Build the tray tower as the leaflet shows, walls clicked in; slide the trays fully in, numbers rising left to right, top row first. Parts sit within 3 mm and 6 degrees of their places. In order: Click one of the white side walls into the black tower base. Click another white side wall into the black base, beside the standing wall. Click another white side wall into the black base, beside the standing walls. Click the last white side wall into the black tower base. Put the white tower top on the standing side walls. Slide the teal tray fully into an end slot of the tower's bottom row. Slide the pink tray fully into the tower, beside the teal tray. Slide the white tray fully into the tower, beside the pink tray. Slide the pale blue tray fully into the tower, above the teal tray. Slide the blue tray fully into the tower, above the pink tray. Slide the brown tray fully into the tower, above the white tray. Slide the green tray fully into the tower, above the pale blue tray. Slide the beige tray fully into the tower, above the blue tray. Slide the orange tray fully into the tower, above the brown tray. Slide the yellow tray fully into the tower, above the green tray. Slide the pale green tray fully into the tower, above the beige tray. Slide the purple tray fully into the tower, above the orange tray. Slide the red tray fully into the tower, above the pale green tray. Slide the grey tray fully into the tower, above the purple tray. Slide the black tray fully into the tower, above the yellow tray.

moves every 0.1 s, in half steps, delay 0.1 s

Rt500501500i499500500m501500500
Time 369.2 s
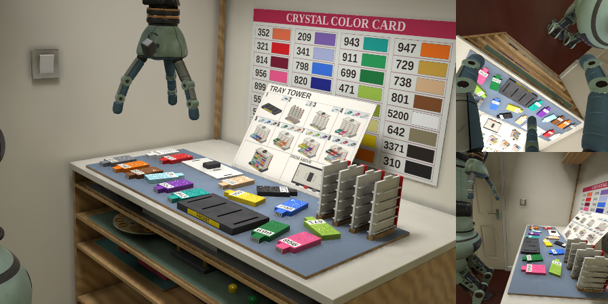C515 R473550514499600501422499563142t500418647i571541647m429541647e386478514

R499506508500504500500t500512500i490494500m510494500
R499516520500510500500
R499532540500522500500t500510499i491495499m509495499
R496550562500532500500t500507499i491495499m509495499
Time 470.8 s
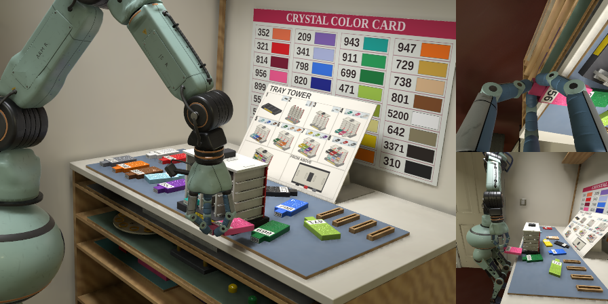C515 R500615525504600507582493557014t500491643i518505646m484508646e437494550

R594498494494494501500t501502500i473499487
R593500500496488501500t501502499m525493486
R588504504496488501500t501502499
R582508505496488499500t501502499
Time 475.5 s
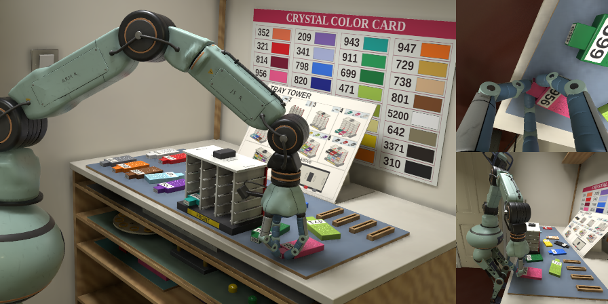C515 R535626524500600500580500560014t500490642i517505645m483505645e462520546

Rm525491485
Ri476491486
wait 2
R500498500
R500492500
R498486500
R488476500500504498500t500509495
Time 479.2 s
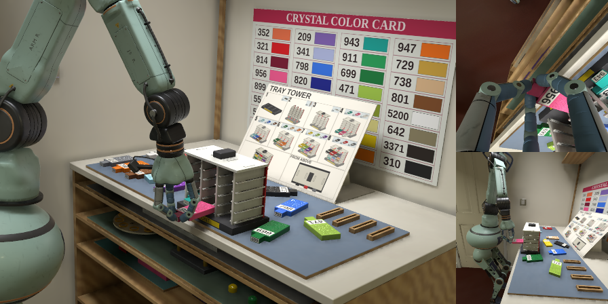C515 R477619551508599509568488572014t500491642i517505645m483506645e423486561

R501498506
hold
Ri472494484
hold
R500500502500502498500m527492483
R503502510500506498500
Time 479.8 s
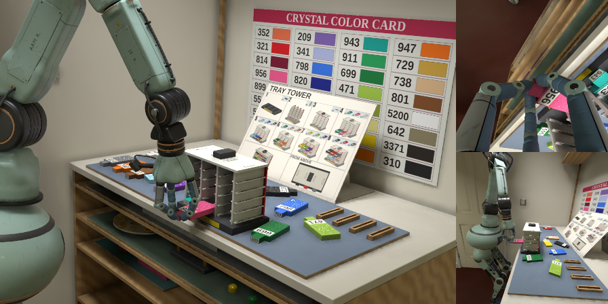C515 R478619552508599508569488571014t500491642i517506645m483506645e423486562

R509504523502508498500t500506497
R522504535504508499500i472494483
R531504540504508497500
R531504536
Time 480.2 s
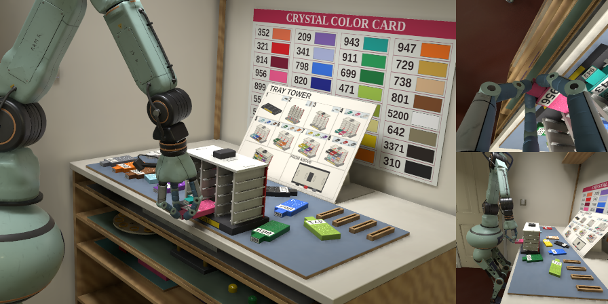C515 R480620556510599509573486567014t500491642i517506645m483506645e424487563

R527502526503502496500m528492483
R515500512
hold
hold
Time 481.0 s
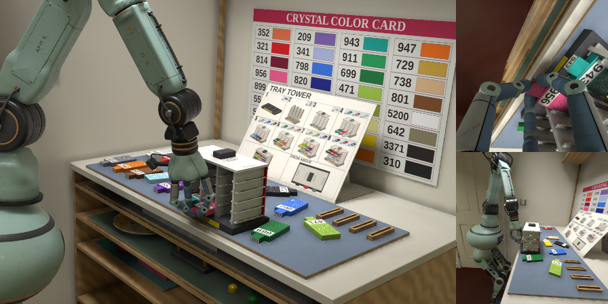C515 R486620563513599510574484565015t500490642i517505645m483506645e427488565

R503498504t500491501i505504500m495504500
R500500500t500488503i505506501m495506501
R491502489t500489503i503505501m497505501
R483504478t500493503
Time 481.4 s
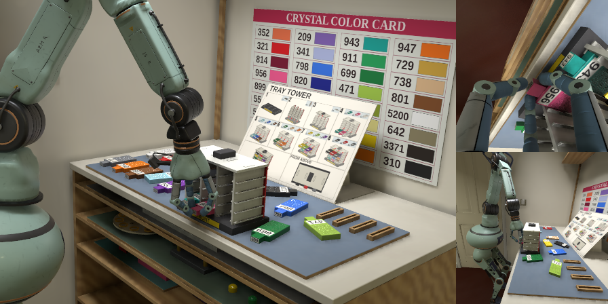C515 R487620563513599510574484565028t500482643i522509645m478510646e427488565

R479502473t500496502
R481502475502500498500t500497501m500501500
R488500484i500501500
hold
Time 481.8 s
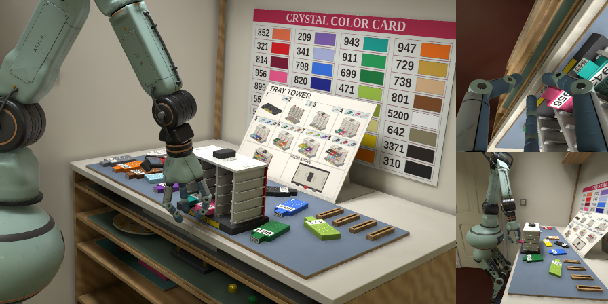C515 R483621559513598511574482565036t500475647i523512646m477512646e426487563

R500500500
hold
R502500500
R509500491502500498500
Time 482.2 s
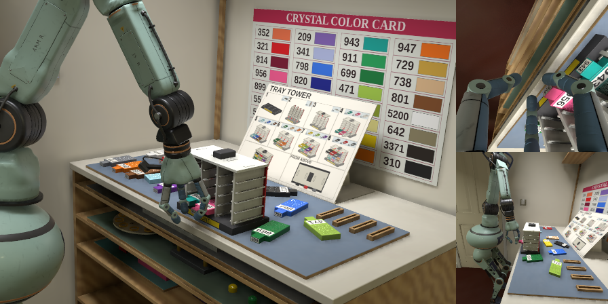C515 R482621558514598512574482565037t500474647i523513646m477513646e425487563

R516498484
R521498493
R523500507
R522500515
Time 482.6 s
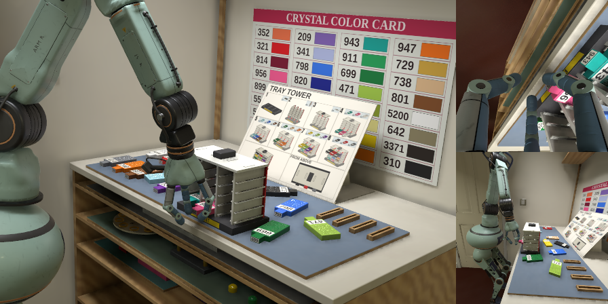C515 R486620556514598513574481565037t500474647i523513646m477513646e427488562

R522500517
R514500514
R509500509
R504500503502500500500
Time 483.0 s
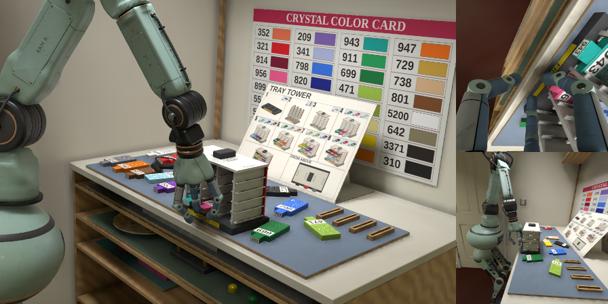C515 R490621559514598512574481565037t500474647i523513646m477513646e429489563

R502500500i500501501
Ri500502501
hold
Ri500503501
R494500499
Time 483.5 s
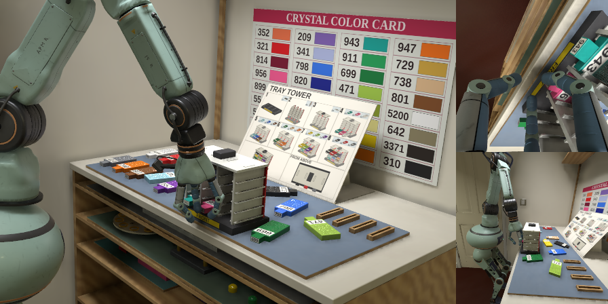C515 R490620559514598513574481565036t500474647i523512646m477513646e430489563

R484496500500502500500
R468494512500504502500
R452490530498506502500i500500499
R434490558497510504500
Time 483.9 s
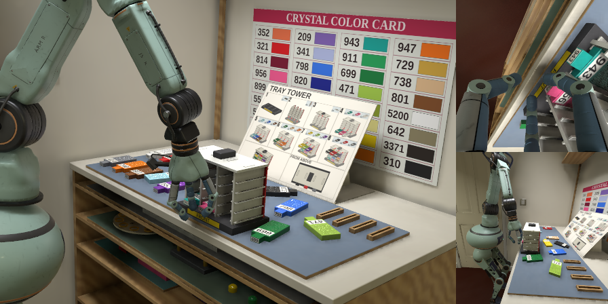C515 R485620561514598513575481563037t500474647i523514647m477513646e427488563

R425488579499512506500
R425490593499516506500i501499500
R428490601499522508500
R439490609501532508500
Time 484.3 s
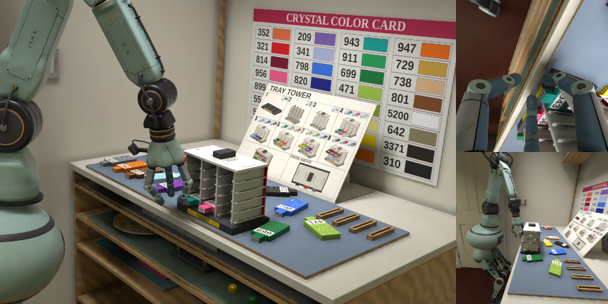C515 R469617579512599509582485555037t500474647i523513646m477513646e414483569

R448490616503540508500
R460492622505546509500
R465492624505550509500
R465492628505554509500
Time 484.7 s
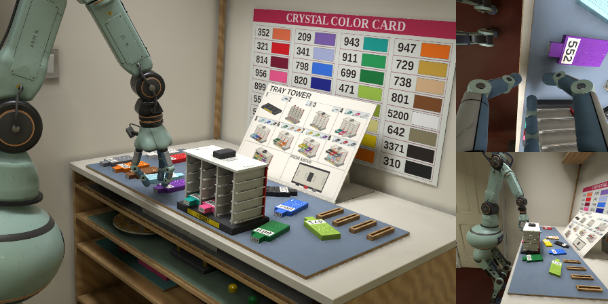C515 R459615604509599507596490527037t500474647i523513646m477513646e408482574

R467492629503554508500
R467492629503550508500
R469494629503544506500
R471496627501524506500
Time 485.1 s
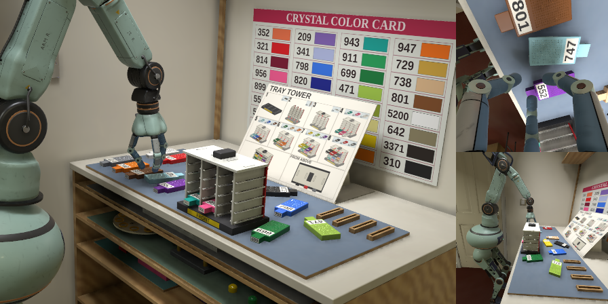C515 R452613632506600504599494488037t500474647i523513646m477513646e410485583

R473500626499498504500
R477502630497470504500
R481504629498448502500
R483506629498436502500
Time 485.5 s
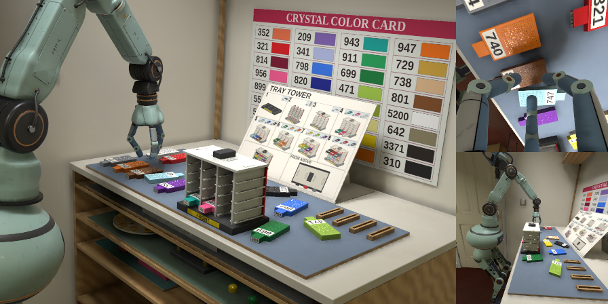C515 R447613659503600502600497497037t500474647i523513646m477513646e413491598

R483508627498432502500
R484510623498432502500
R483512613498436502500
R486516591498448502500
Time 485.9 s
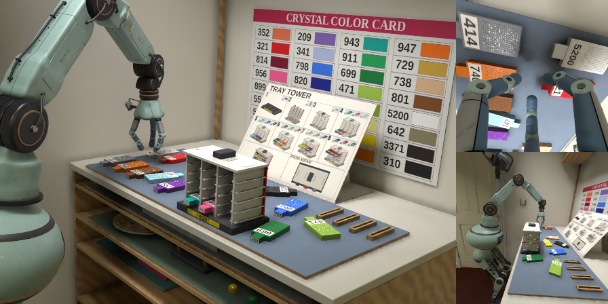C515 R443615686501600500589499546037t500474647i523513646m477513646e415503615

R492520561500466502500
R495520534502482500500
R498516512502492500500
R499510504
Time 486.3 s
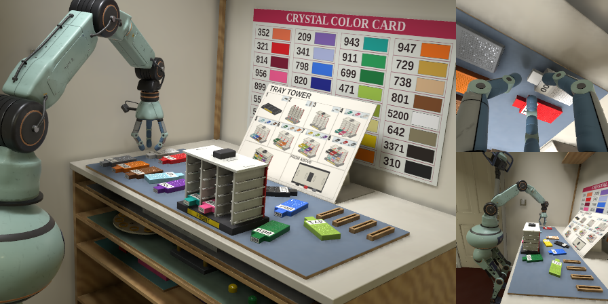C515 R441619698500600500576500565037t500474647i523513646m477513646e416514626

hold
R502500500
hold
hold
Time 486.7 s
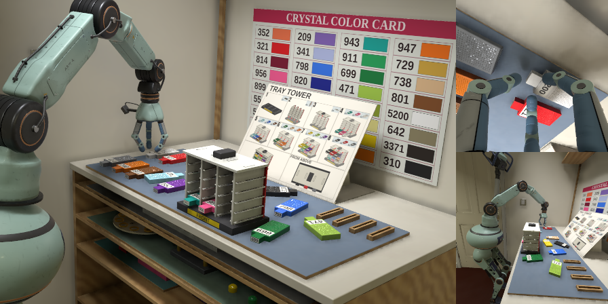C515 R441620698500600500575500566037t500474647i523513646m477513646e416515626

hold
R496506497
R495514495500498500500
R495522493500496500500
R495526495
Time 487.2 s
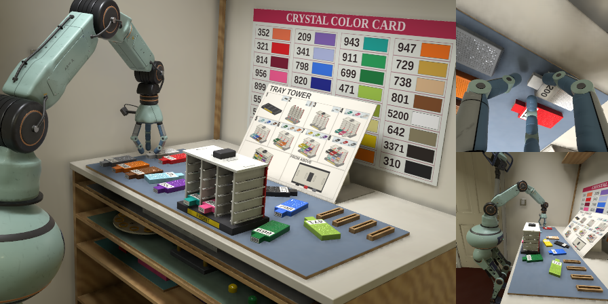C515 R441622698500600500575500566037t500474647i523513646m477513646e416515627

R496524497500498500500
R498516498
hold
R500502500
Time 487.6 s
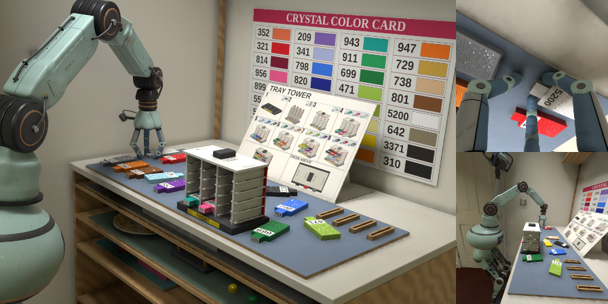C515 R440626697500600500574500567037t500474646i523513646m477513646e416516627

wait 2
R501502504t500511500i490495500m510495500
R503502506
R505502507t500513500i490494500m510494500
Rt500500499i497499498m503499498
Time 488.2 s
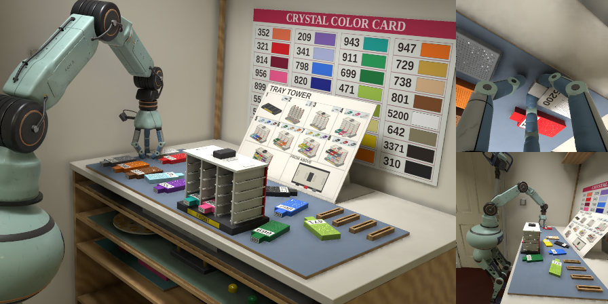C515 R440626698500600500574500567023t500483647i518509647m481509647e416517628

Rt500503496i489496493m511496493
Rt500510492i480492487m520492487
Rt500515491i475489484m525489484
Rt500510494i476490485
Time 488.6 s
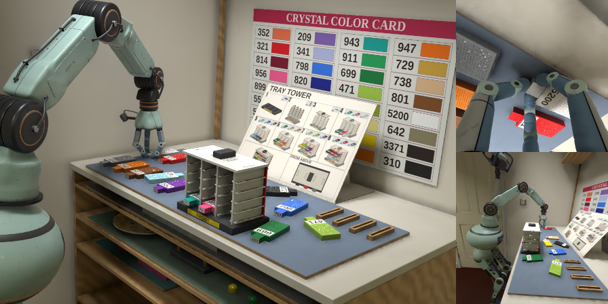C515 R441626698500600500574500567015t500489642i517505645m483505645e416517628

hold
Rt500507496
Ri476492486m524492486
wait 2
R502498500
R502492500
R500486498
R500474488500498500500
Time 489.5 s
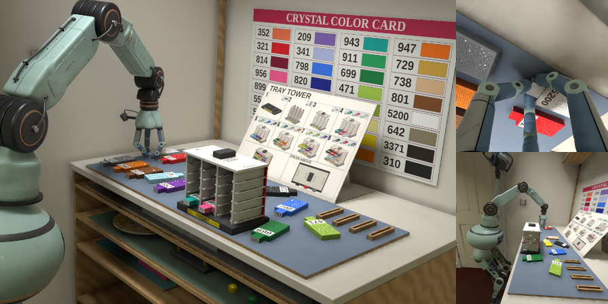C515 R441626698500600500574500567014t500490641i517505644m483505644e416517628

R502466472500494500500
R505462444500490500500
R507462416500484498500
R510462392500480498500
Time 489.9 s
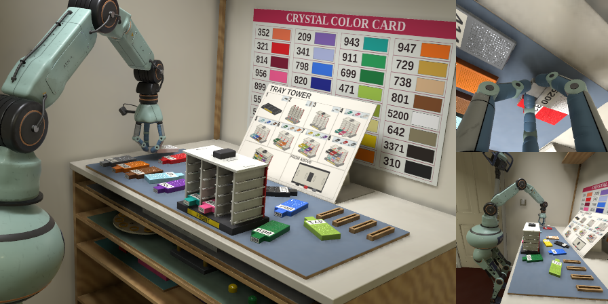C515 R441619691500600500571500570014t500490641i517505644m483505644e416510622

R512466377500478500500
R513468371500476500500i475493486
R514468369498476498500m525493486
R512468368498474498500
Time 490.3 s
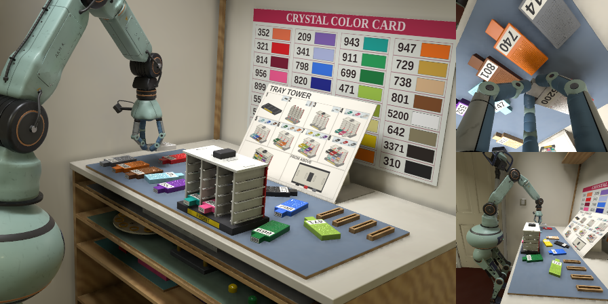C515 R444611666501600502559498581014t500490641i517505645m483505644e413494603

R511468370498476500500t500506497
R513468371498476500500
R513470371498478498500
R514474369498482498500
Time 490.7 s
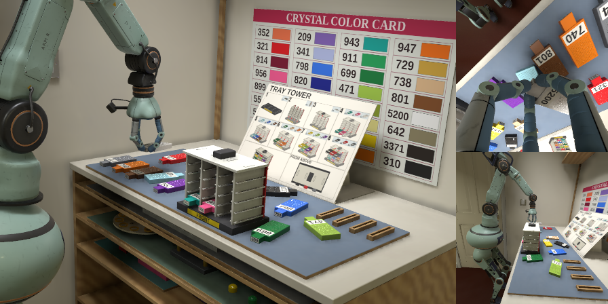C515 R446604638501600503543496590014t500490641i517505645m483505644e406484583

R516482369498488498500
R519492369498498498500
R520498367498506498500i475493485
R522502368498512498500
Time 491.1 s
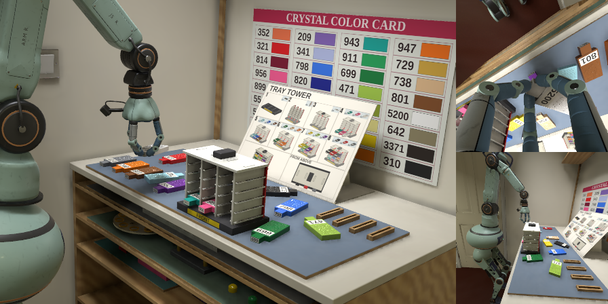C515 R449600609503600505535495594014t500490641i517505645m483505644e395479568

R522506366498514498500m525493485
R522506364498514500500
R524506368500516500500
R531510373500516498500
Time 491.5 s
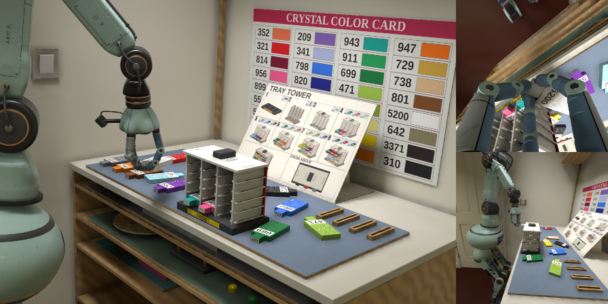C515 R453601580504600506543493590014t500490641i517505644m483505644e388478566

R540516380498518498500
R559526393498520500500
R577534403500522498500m526494485
R589542421502522498500
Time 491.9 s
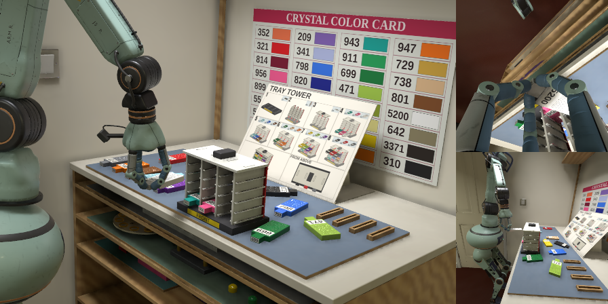C515 R462605555505600507555491583014t500490641i517505644m483505644e400479566

R587546435502522498500
R571544455500518498500
R552540471500512498500t500505497i474493485
R528530488
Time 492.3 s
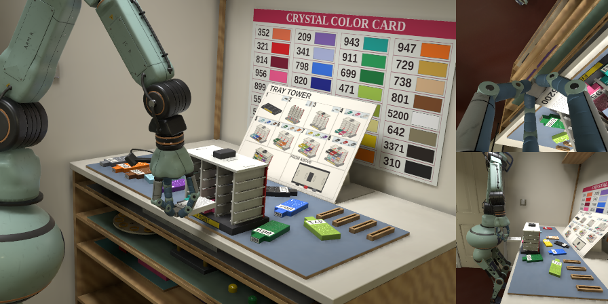C515 R479614540507599509566489574014t500490641i517505644m483505644e422485558

R513520496
R504510501
Rt500505498
Ri474494485
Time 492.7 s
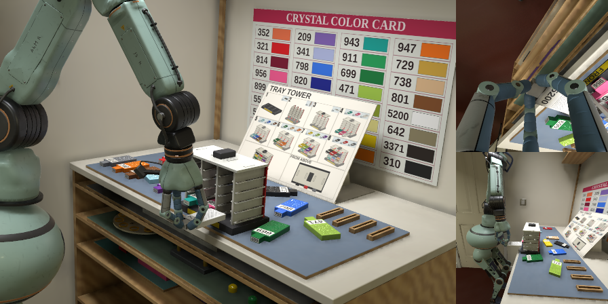C515 R483619539507599509568489572014t500490641i517505645m483505644e428488556

hold
hold
R504502503
R508504503500498498500
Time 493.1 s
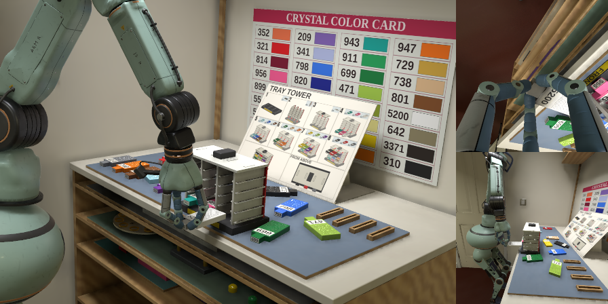C515 R483619539508599509568489572014t500490641i517505645m483505644e428488556

R510502503
R512500502
R512500500
R512500500
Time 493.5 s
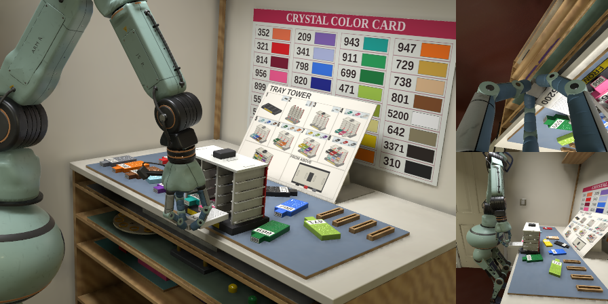C515 R485619539508599509567488573014t500490641i517505645m483505644e429489556

R512500502
R507500505
R503500508500502500500
R501498508
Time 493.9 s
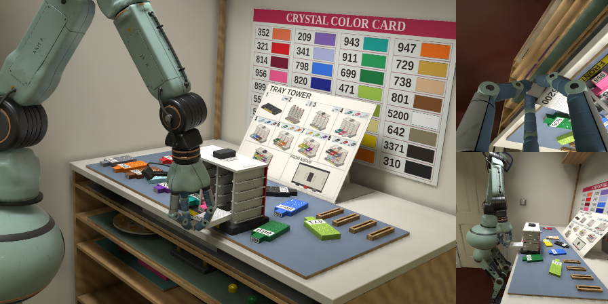C515 R487619540508599509567488573014t500490641i517505645m483506644e430490556

R499498506
hold
hold
hold
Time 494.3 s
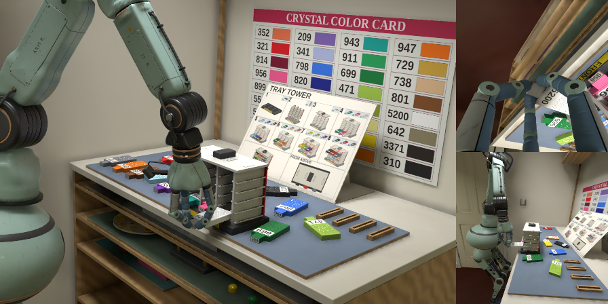C515 R487619541508599509568488572014t500490641i517505645m483505644e430489557

R501500504500504500500i473494484m526493484
R504502513500508500500t500504498
R509502521500510500500
R514502530500512498500
